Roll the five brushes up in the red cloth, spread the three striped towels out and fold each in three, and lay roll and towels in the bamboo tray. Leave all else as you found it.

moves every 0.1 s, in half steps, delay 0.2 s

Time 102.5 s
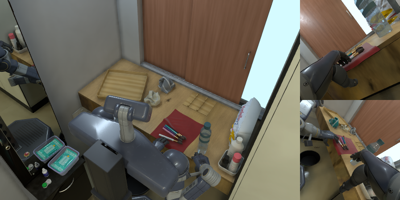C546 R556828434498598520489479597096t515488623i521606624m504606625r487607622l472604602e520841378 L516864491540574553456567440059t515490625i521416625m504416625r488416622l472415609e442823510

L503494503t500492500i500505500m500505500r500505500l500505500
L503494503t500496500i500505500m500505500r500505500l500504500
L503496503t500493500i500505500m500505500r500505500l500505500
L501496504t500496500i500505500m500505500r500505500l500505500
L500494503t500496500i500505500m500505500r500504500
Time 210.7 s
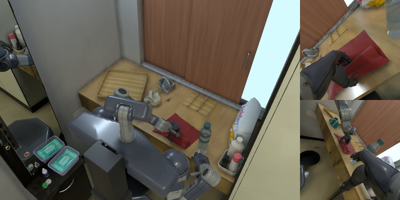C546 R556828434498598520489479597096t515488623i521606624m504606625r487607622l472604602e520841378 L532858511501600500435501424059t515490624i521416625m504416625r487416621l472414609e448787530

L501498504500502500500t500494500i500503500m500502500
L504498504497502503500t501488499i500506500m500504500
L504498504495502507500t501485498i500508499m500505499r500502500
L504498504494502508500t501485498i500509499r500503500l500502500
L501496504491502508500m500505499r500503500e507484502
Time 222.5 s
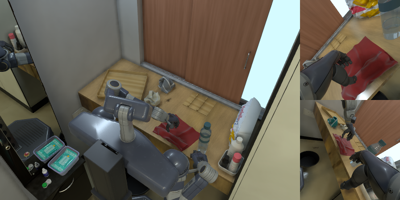C546 R554829440499598520492480598083t515498624i521595626m504596625r488596622l472597606e519841377 L529844517500600500419500441042t515482625i521426625m504425625r488425622l473423609e438774534

R474506564500510500500t500513500i500489500m500488500r500488500l500488501e509504519 L510508561500522500500t500497500i500501500m500501500
R474504564500510500500t500512500i500489500m500488500r500488500l500488500 L510508561500522500500t500495499i500502500m500501500
R473506562499510499500t500504500i500498500m500499500r500495500l500495500 L511506560501524499500t500499500i500499500m500501500
R476508560499510499500t501514498i500493499m500496499r500495500l500496500 L511506560501524499500i500499500
R479508560500512500500t500502500i500497500m500497500r500498500 L511508557501522499500
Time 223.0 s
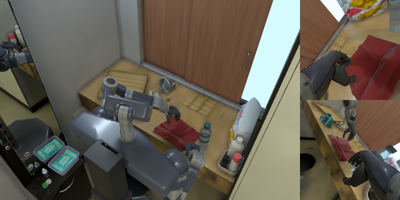C546 R546831460500598518503482598044t515517624i521576626m504577625r488577622l473578609e520842383 L532846535500600500408500462037t515479624i521428625m504426625r488426622l473424609e434769534

R483506559500516500500t501510498i500492499m500495499 L514514539500516500500
R487506555497518500500t499496500i500500501m500498500 L516522521500512503500t500501500
R490506552497520500500t499497500i500501500 L518526514500510503500
R492508551500520500500t499495501 L518526511500508503500e530522497
R493508552500520500500 L510516505
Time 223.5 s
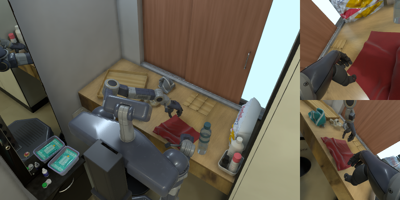C546 R542833476502599515517485597034t515524623i521572626m504574625r488574622l473576609e515843397 L536850547499600500403499478038t515479624i521427625m504426625r488426622l473424609e438776534

R495508551500520500500
R495506548499520499500
R496506544497520500500
R501506540499520501500
R505508533500520500500
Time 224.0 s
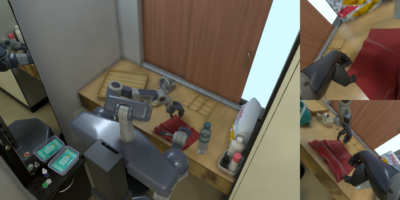C546 R540836490505599513535486592038t515520624i521573625m504574625r488574622l473576609e507841409 L538853548498600500402498480038t515480624i521427625m504426625r488426622l473424609e440777533

R510508526500520500500
R512506525499520501500
R512506525499520501500
R512508525499520501500 L499498499500502500500
R513508523500520500500
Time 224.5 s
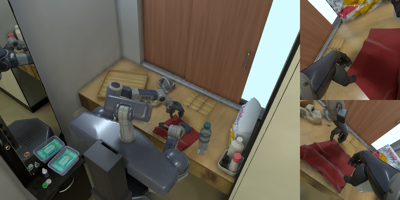C546 R542838499506599510551488585038t515520624i521573625m504574625r488574622l473576609e503839416 L538853548498600500402498480038t515480624i521427625m504426625r488426622l473424609e440777533

R512506522499520499500
R506502513
R501500501500504500500
hold
hold
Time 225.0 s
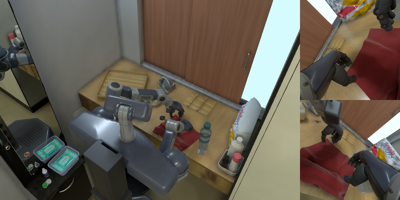C546 R545840505507599507565490575038t515520624i521573625m504574625r488574622l473576609e500836422 L538853548498600500402498481038t515480624i521427625m504426625r488426622l473424609e440777533

hold
hold
L501498499
R502500496 L503498497
hold
hold
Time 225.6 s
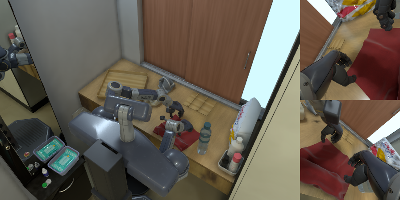C546 R545840505507599508565490575038t515520624i521573625m504574625r488574622l473576609e500836422 L538853549498600500402498481038t515480624i521427625m504426625r488426622l473424609e440777533

hold
R522508507498508504500
R544518516494518508500
R553522520491522508500
R551520518493522507500
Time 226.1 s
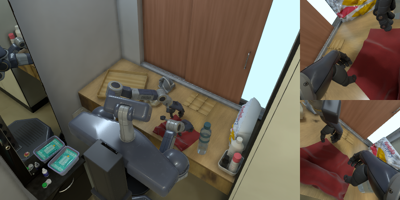C546 R549841506505600506569492572038t515520624i521573625m504574625r488574622l473576609e500834426 L538853548498600500402498481038t515480624i521427625m504426625r488426622l473424609e440777533

R551520518494520508500 L500500497
R550520517495520507500
R540524515497512503500
R531528513499504501500e509490516
R528528513e508492512
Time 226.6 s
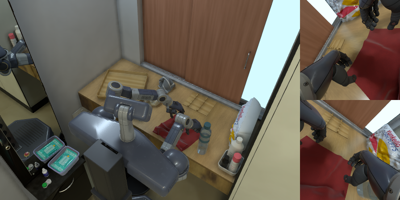C546 R561847511499600499581502559038t515520624i521573625m504574625r488574622l473576609e502829437 L538853548498600500402498481038t515480624i521427625m504426625r488426622l473424609e440777533

R525528510 L499502499
R515530505 L499514499
R506528500 L500522497
R500520497 L499520496
R500512497 L500512497
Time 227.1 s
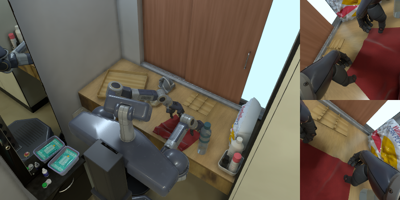C546 R568855514498600498582503557038t515520624i521573625m504574625r488574622l473576609e505828439 L538855549498600500402498481038t515480624i521427625m504426625r488426622l473424609e440778533

L500504497
hold
hold
R499504499497500503500 L500500497500500503500
R499502499497500506500t500503500i500498500m500497500r500497500l500497500 L500500497500500506500t500497500i500503500m500503500r500503500l500502500
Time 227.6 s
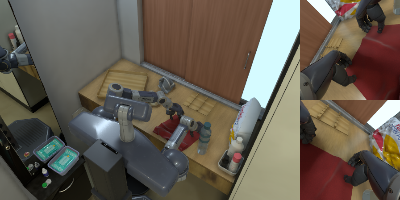C546 R568858515498600499582502557038t515520624i521573625m504574625r488574622l473576609e505829438 L538858548498600500402498481038t515480624i521427625m504426625r488426622l473424609e441780533

R496502496t501507499m500499500r500495500l500495500 L499500499t500494499m500501500r500505500l500505500
R495504494t500503500m500498500r500497500l500497500 L494500497t500498500i500502500m500502500r500504500l500503500
R493504493t500503500i500496500m500496500r500497500l500497500 L492500497m500500501r500504500l500504500
R493504493t500504500i500497500m500498500r500497500l500497500 L492500497t500494499i500504499m500502500l500503500
R493504493t500501500i500498500m500498500r500496500 L493500498t500499500i500502500m500503500r500503500
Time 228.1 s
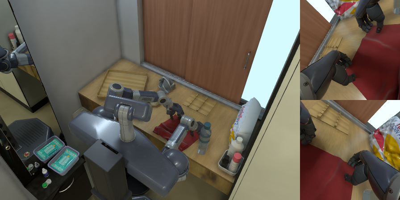C546 R568858514496600498582504557032t515525624i521572625m504572625r488570622l473572609e505829439 L538858548496600500402496481032t515476624i521429625m504428625r488431622l473428609e442780533

R495504494t500503500i500496500m500496500r500495500l500495500 L494500497t500497501i500503501m500505500r500505500l500505500
R495504494t500503500r500496500l500495500 L494500497t500499501i500502501m500504500
R493504493m500496500r500495500l500495500 L494500497i500504500m500505500r500506500l500505500
R493504493t500503500i500497500m500496500r500495500l500495500 L492502497t500495500i500506500m500505500r500506500l500505500
R493504493t500503500i500497500m500496500r500495500l500495500 L492502497i500506500m500505500r500506500l500505500
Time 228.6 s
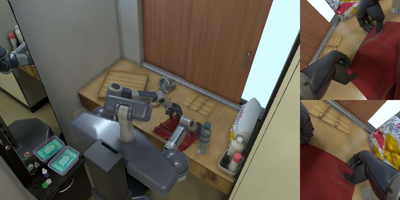C546 R567858513496600498582504557022t515529624i521566625m504566625r488563622l472565609e505829437 L536858548496600500402496481024t515473624i521433626m504434625r488437622l472435609e440780533

R492504491i500497500m500496500r500495500l500495500 L493502498t500496500i500505500m500505500r500506500l500505500
R493504493499500499500t500503500i500497500m500496500r500495500l500495500 L493502498500500500500t500496500i500506500m500505500r500506500l500505500
R495504491t500503501i500497501m500496501r500494500l500495500 L492502497501500499500t500496500i500506500m500505500r500506500l500505500
R495502491500500500500i500497501m500496501r500494500l500495500 L492502497t500495500i500506500m500505500r500506499l500505500
Rt500504500i500497500m500496500r500494500l500494500 L493502498500500500500t500495500i500507499m500505500r500506499l500505500
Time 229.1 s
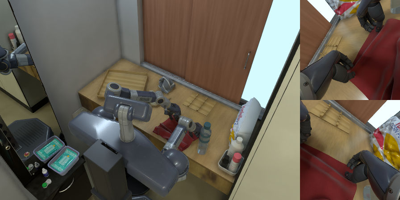C546 R565858512497600498582503557013t515533624i521562625m504560625r488555622l472558609e504830435 L534858547497600500402497481011t515467624i521440626m504442625r488447622l472443609e437780533

Rt499506500i500495500m500494500r500494500l500494500 Lt500495500i500508499m500505500l500505500
Rt499506500i500495500m500495500l501495500 Lt499495500i500508499m500505500l501505500
Rt500505500i500496500m500495500 Lt499495500i500507499m500505500
R499504496t500507500i500495500m500495500 Lt500494500i499507498m500505500
Rt500506500i500495500m500495500 Lt500493500m500504500l500501500
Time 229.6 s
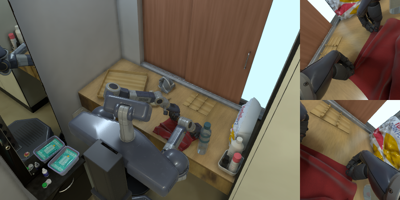C546 R565858512497600499582503557000t515540625i521555625m504552625r488548622l472550609e504831435 L534858547497600499402497481000t515460625i522447626m504449625r488453621l473450609e437780533

Rt500506499i500495500m500496500 Li499503499
Ri500494499 Lt501487495i499508497m501504498
Rt501514496m500497498 Lt502475490i498516494m501507496
Rt502525491i499489495m500494497 Lt504466484i498521491m501510495
Rt504535484i498485492m501492495
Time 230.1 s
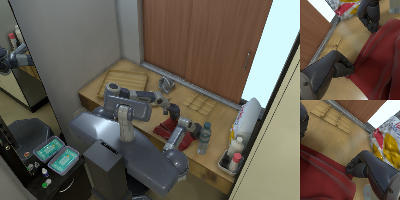C546 R565858512497600499582503557000t515542626i521551626m504548626r488547622l473549609e504831435 L534858547497600500402497481000t515459626i521447626m504452626r488453621l472451609e437780533

hold
Ri497484493
Rt504529486i496484493
hold
Ri495486493
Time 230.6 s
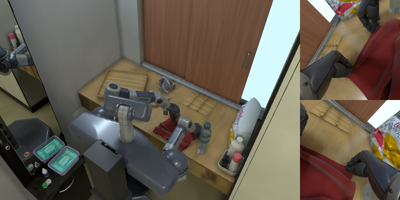C546 R565858512497600498582503557000t515549624i525550625m505549626r488547622l473549609e504831435 L534858547497600500402497481000t514458625i520449626m503455625r488453621l472451609e437780533

Ri494488494
hold
Rt502523488
Ri496487494
hold
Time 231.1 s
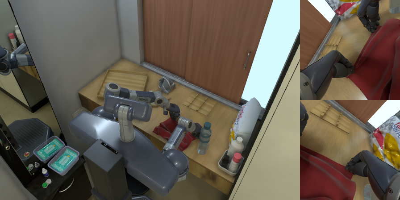C546 R565858512497600498582503557000t515554622i523549625m505549625r488547622l473549609e504831435 L534858547497600500402497481000t514458625i520449626m503455625r488453621l472451609e437780533

hold
hold
hold
hold
hold
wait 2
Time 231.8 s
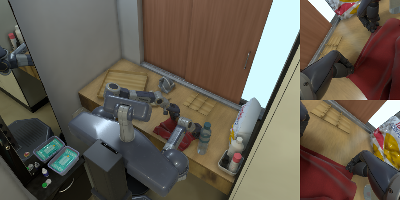C546 R564858512497600499582503557000t514554622i521550625m504549625r488547622l473549609e504831435 L534858547497600500402497481000t514458625i520449626m503455625r488453621l472451609e437780533

hold
hold
hold
hold
Ri498485493
hold
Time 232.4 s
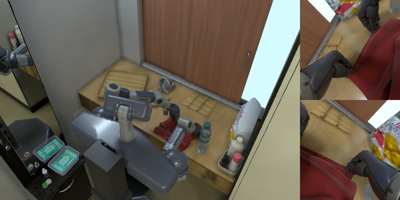C546 R564858512497600499582503557000t514554622i521550625m504549625r488547622l473549609e504831435 L534858547497600500402497481000t514458625i520449626m503455625r488453621l472451609e437780533

hold
Ri496486494
Rt503521489i496487494
hold
hold
Ri494489495
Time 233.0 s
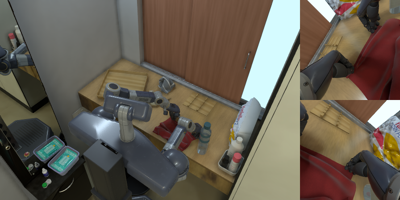C546 R565858512497600498582503557000t516555622i525548625m505548625r488547622l473549609e504831435 L534858547497600500402497481000t514458625i520449626m503455625r488453621l472451609e437780533

hold
hold
Ri498485493
hold
hold
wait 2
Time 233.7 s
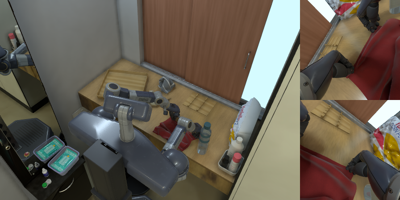C546 R564858512497600499582503558000t513555622i520550625m504548625r488547622l473549609e504831435 L534858547497600499402497481000t514458625i520449626m503455625r488453621l472451609e437780533

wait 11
R504502496i500485493 L500498500
R507502499497500500500t504509495i500492496m500498498r500504500l499503500 L501494501
R508502500t503490501i501506501m500507501r500507500l499509500 L501490501
R508502500t502487502i501501500m500503500r500505500l500505500 L501488501t505470486
R506502500t502478504i500511501m500510501r500507499l500509500 L504490502
R504502502t501483504i500508501m500506501r500504500l500503500 L506494503e508494500
R506500503t502476505i500519502m499513502r500511500l499510500 L506496503
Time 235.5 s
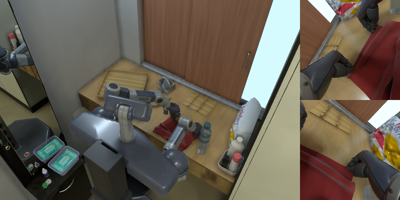C546 R566858513497600498582504557000t513554620i521549624m503550624r488553622l472556609e505830437 L534856548497600500402497481000t513452623i521451625m503455625r488453621l472451609e437779533

R506498503t501481506i500516503m500508503r500504500l500503500 L506498503
R506498503t501474506i500521503m500512502r500509500l500508500 L506498503
R506498503501500499500t502478507i500512504m500509503r500501500l501501500 L506496503t503505501i500499500m501495500r500496500l500496500
R506498503t501471507i500517504m500512503r500507500l501507500 L506496503
R504500502t501485504i499505502m501507502r500501500l501501500 L506496503
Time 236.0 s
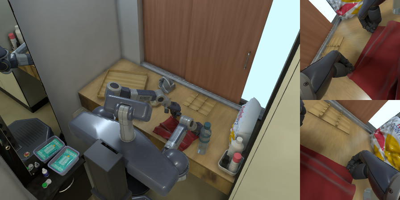C546 R567859514497600497582504557000t514554618i521552622m503553622r488562621l472564609e505829438 L535856550497600500402497481000t512451623i521451625m503454625r488453621l472451609e438779533

R507502502t500489501i499511501m501511501r500507500l500507500 L504498504t501500499i500504499m500498501
R507504502t500498500i500506501m501506501r500501500l500501500 L505498506t501500499
R506504503501500499500t500493499i500514500m500512500r500507500l500507500 L505496506t501503500i500503499m499497502
R504504502i500512500m500510500 L506496503
R501504499503500497500t500495500i500512500m500510500 L506496503
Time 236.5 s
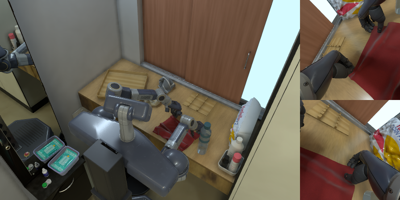C546 R569858516498600498582503558027t515526625i521567625m504568625r487569622l472571610e506828439 L536855551497600500402497481000t514453623i522447626m504452624r488449621l472447609e440779533

R500504497505500493500 L506498503t501502500i501500500
R499504496505500493500 L504498502t501502500
R499504496503500494500t501507499i500498500m500499500r500498500l500499500
R499506496t501516497i500490499m500495499 Lt500501499m499497501
R499506496501500499500t502526493i500485498m500492499 Lt501499499
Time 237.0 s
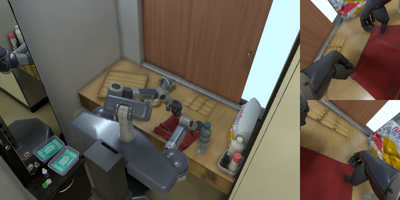C546 R569858516502600501582497558044t515521624i521580625m504579625r487574622l473576610e506830437 L538855553497600500402497481000t514455623i523450626m503451625r488449621l472447609e441780533

Rt502524493i500486498m500492499
Rt499484503i500502501m500499501r500502500l500501500 Lm500501500
Rt499477505i500507502
Ri500510502m500503501
Rt499487502i500504501
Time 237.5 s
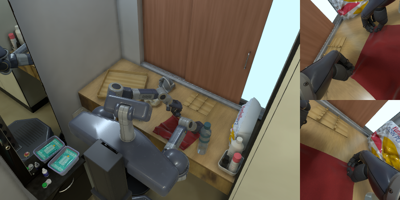C546 R569858516504600503582495557019t516536622i521568624m504571625r487573622l472575610e506831436 L538855553497600500402497481000t513457622i523451625m502449626r488449621l472447609e441780533

Rt499490502i501500500 Lm501501499
R500504497t499490501i500500499m500501500r500501500l500501500 Li501498501m500501499
R499500496t500490501 L499498499501500499500t501503501i501493502m500497500r499496501l499496500
R499492496499500501500t500490501 L497496497502500496500t501515502i501484503m499487501r500491501l500491501
R499490496 L499496496500500494500t501524501i501478501m500477502r499480501l500479500
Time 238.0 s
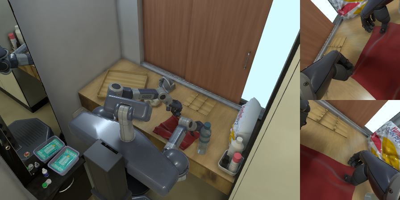C546 R569858517504600503582495557037t515522624i521574626m504574625r487574622l472576610e506830436 L538855553497600500402497481000t513457622i523450626m503449626r488449621l472447609e441780533

R499492496t500501500 L499496496502500493500t500522500i499480499m501484499r501485500
R499496496t500505500 L500494497502500493500t500513500m502488499l501490499
R499496496 L497496497500500494500t500505500r500493499l501494499
R499496496t500504500 L500498492i499499499l500496500
R497496494 L502498487501500499500t501500500
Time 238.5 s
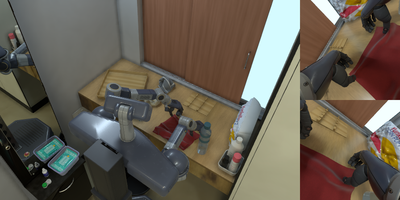C546 R569856516503600502582496557043t515516625i521575625m504574625r487575622l472576610e505830436 L538854553503600501402503481040t514481624i523425626m503428626r488430622l472427609e437781533

R497496494 L502498485
R497496494 L501498483i499501500
R499496496 L501498483t500499501
R499496496 L501498483
L501498489e507492502
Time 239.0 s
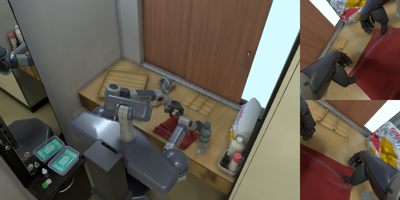C546 R568856515503600502582496557041t515519625i521575625m504574625r487575622l472576610e505830436 L538854550504600501402504481042t515482624i522425626m504426626r487425621l472423609e437780533

Ri500499501
hold
hold
R496500493t500499500i500501500m500501500r500501500l500502500 L495502491t500501500i500499500m500499500r500499500l500499500
R491500487501500499500 L492506485500500497500
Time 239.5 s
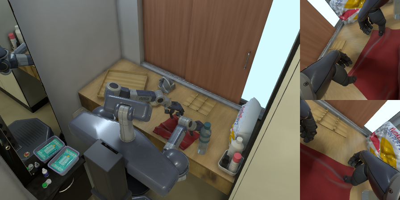C546 R568855515503600502582496557040t515519625i521574626m504574625r487575622l472576610e505831436 L538854549504600501402504481040t515481625i521426626m504426626r487425621l472423609e437779533

R489502485 L491506484
R491502487501500499500 L492508485500500497500
R493508493 L495512491
R499516496e495500494 L497514497
R500514497 L499512499
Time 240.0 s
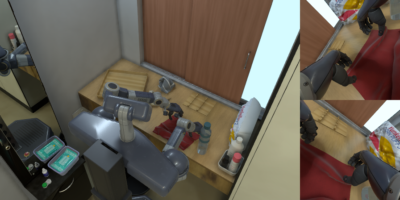C546 R566856513504600503582495557042t515518625i521575626m504575625r487576622l472578610e504832432 L537855546506600501402506481042t515482625i521425626m504425626r487424621l472422609e435779533

R500510497 L500510497
hold
R500510497499500499500t500501500i500499500r500497500l500497500 L500506497t501499500i500502500m500501500r500503500l500503500
Rt501506499i500496499m500499500r500494500l500493500 L499506499t501494499i500504499m500503499r500507500l500508500
R497510497501500499500t501513498i500493499m500497500 L494506497501500499500t502488498i500507499m500504499
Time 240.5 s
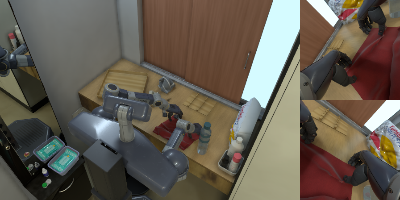C546 R566858512504600503582495557041t515519625i521575626m504575625r487576622l472578610e504832431 L536858546506600501402506481042t514481624i521425626m504425626r487424621l472422609e435781533

R497508494t502521495i500490498m500494499 L494506497t502479496i499511498m500506498r500505500
R496508493500500497500t502521495i500490498m500494498r500498500l500498500 L496504496500500497500t503472492i499514497m500508498
R497506494t502519494i500489497m500493498r500496500l500497500 L496502496t502477493i499512497m500508498r500503500l500503500
R495500494503500497500t502514495i500490498m500493499r500495500l500496500 L494498497500500497500t501485495i500510498m500508499r500505500l500505500
R493500493503500497500t501510496i500492498m500494499r500495500l500495500 L493496495i500507498m500506499r500506500l500506500
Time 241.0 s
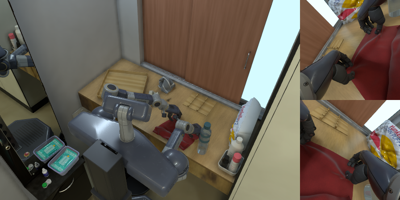C546 R565859512506600503582493557012t516540620i521564623m504569624r487569622l472571610e504834429 L535859546507600502402507481007t517458619i520439623m504433624r487432621l472430609e433782533

R493498493t500506498i500494499m500495499r500496500l500496500 L493498495503500497500t498520507i501493503m500498502r501500500l501500500
Rt498480507i500507503m500502502r500501500l500501500 Lt499512506i500496502m500497502r500504500l501503500
Rt498480507 Lt500503502i500500501m500499501l500503500
L500500497t499511503i500496501m500498501r500498500l500498500
R500502497500500500500t499489503i500504501m500501501 Lt499513503
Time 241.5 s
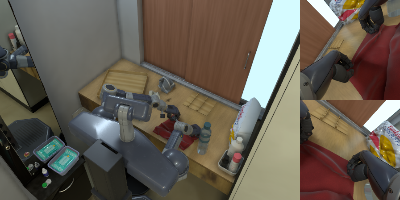C546 R564859511507600505582492557006t516541621i521560624m504564624r487564622l472567610e503834427 L534858545509600503402509481010t516462622i521438625m504436625r488437621l473435610e431782533

Rt499490502i500501500 Lt499515503m500498501
Rt499490502 Lt499513502
R500506497t499490502 Lt500511502
Rt499490502 Lt500510502
Rt499490502
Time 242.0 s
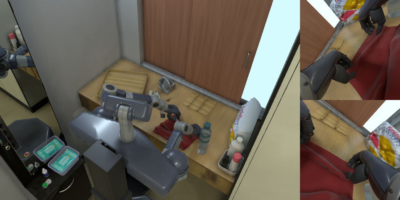C546 R564858511507600505582491557019t515532623i521565625m504566625r487566622l472568610e503834427 L534858545509600503402509481021t515470624i521435626m504434625r488434621l473432610e431781533

Rt500489502 Lt500508501
Lt500508501
Rt500489502
R500508500 L499506501t500507501
R501508504 L500506506
R504508507 L502506509t499506501
R505508509 L502506511500500500500t498504501
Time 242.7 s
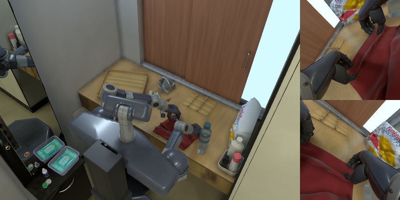C546 R564858512507600505582491557024t514527624i521565625m504566625r487566622l472568610e503834429 L534857546509600503402509481025t516474625i521434626m504434625r488434621l473432610e432782533

R504510510 L504506513
R504510510t503497501 L504508513t497501500
R505510512t505500501 L504508513t496500500
R505510512t506502501 L504508513t496499500
R505510512t506505500 L504506513t496498500e508502500
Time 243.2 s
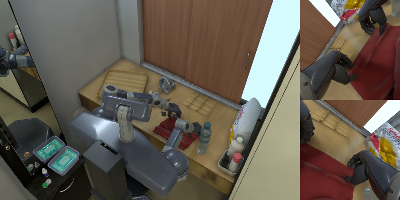C546 R566857514507600505581492557031t511519625i521565625m504566625r487566622l472568610e504832432 L536857549509600502402509481027t517476625i521434626m504434625r488434621l473432610e433783532

R505510512t507505500i500503500m500502500r500503500l500502500 L504506513t496501499i500497500m500497500r500497500l500497500
R504502507t507505499i500504500m500504500r500504500l500504500 L502498509t496503499i500496500m500496500r500496500l500496500
R503494500t506506499i500502500m500502500r500502500l500502500 L500488503t496502499i500498500m500498500r500498500l500498500
R500490497500500500500t504496499i500509500m500509500r500509500l500509500 L500486500500500500500t498509499i500492500m500492500r500491500l500491500
R497490494499500501500t499491499i500511500m500511500r500511500l500511500 L500490494500500503500t502510500i500489500m500489500r500489500l500489500
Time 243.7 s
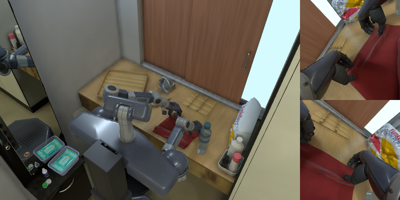C546 R567857517506600504582492557030t518524625i521568625m504569625r487569622l472571610e504831434 L536857552509600502402509481031t513477624i521431626m504431625r488431621l472429610e434783533

R499494493498500504500t497491500 L500494492500500506500t503508500
R502498493498500504500t496495500 L500498494500500506500
R500500494498500504500r500501500 L502500496500500506500i500499500
R499498496497500503500 L502498496500500506500
R499498496496500504500 L500498494500500506500
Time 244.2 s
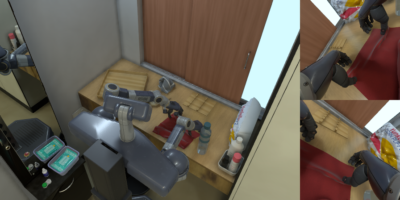C546 R566856516503600502582496558050t515515625i521579625m504580625r487580622l472582610e504830435 L536856551504600502402505481050t515486624i521421626m504420626r488420621l472418610e436781533

R499498493497500506500 L500498494498500504500
hold
hold
hold
hold
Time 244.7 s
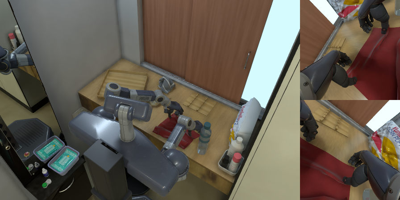C546 R566856515501600500582499558050t515514625i521579625m504580625r487580622l472582610e504830437 L536856550501600501402502481050t515486624i521421626m504420626r488420621l472418610e437780533

hold
hold
L499500496501500501500
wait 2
R497500494t500503500i500498500m500497500r500497500l501499500 L497498497
R496502490t500505500m500499500r500494500l501494500 L495500494
R496502487t501514498i500493499m500496499r500494500 L495502491
R495502488t500504499i500498500m500498500 L495502491499500501500
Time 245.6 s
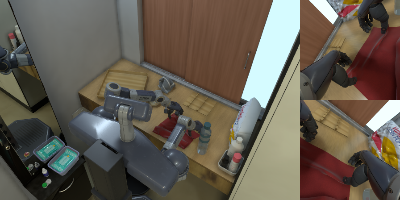C546 R566856515501600500582499558048t515516625i521579625m504578625r487578622l472581610e504830436 L536856550501600501402501481051t515486624i521421626m504420626r488420621l472418610e437779533

R496506493t500498500r500501500l500501500 L496506493
R499510496 L499508496
R500510497 L500508497
R500508497r500501500 L500508497
R500506497t500499500
